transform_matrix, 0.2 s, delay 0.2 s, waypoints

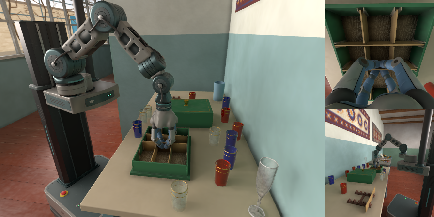R 572 24 51, 0 -2 -100, 94 -35 1, 3, tips 0 -11 157, 11 0 157, 0 12 157, -12 0 157. Base. Camera 933 -508 481, -52 76 -39, 83 56 -2
matrix: 0.346 0.938 0.005 0.572 0.938 -0.346 -0.018 0.024 -0.015 0.010 -1.000 0.051; gripper: 0.003; thumb: 0.000 -0.011 0.157; index: 0.011 0.000 0.157; middle: 0.000 0.012 0.157; ring: -0.012 0.000 0.157
base: 0.000 0.000 0.000

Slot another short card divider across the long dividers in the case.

matrix: 0.346 0.938 0.010 0.573 0.938 -0.345 -0.015 0.024 -0.011 0.014 -1.000 0.049; gripper: 0.015; thumb: 0.000 -0.019 0.157; index: 0.020 0.000 0.157; middle: 0.000 0.020 0.157; ring: -0.021 0.000 0.157
